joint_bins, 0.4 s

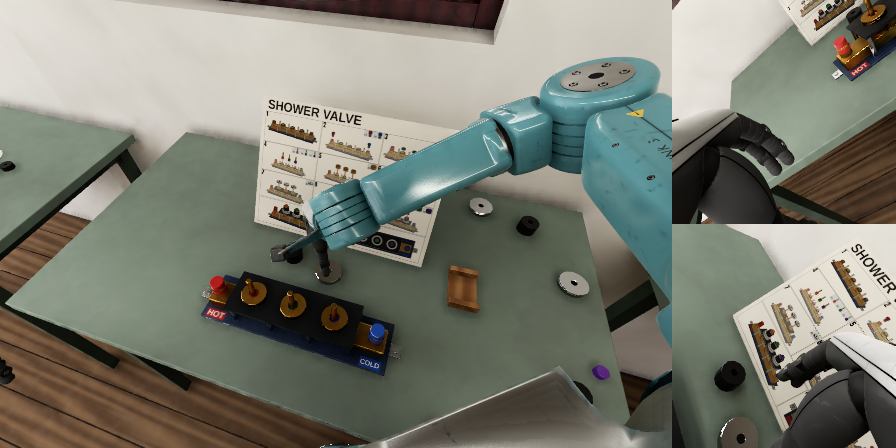R joints 89 31 -111 116 37 -76 105, 452 -106 143, 0 1 -100, 100 -8 0, 89, tips 15 -6 125, 23 96 127, 6 100 125. L joints 54 99 -82 125 71 -25 7, 341 389 154, 0 0 -100, -90 44 0, 56, tips 15 -11 124, 24 -82 126, 6 -83 125. Torso joints 409. Base. Head -19 50. Camera 110 -25 622, 61 -20 -77, -32 -95 0

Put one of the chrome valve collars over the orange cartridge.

109 133 110 95 99 181 105 238 128 128 128 128 128 128 128 128 128 128 129 128 129 129 128 128 148 128 128 128 128 128 128 128 128 128 127 128 128 128 128 128
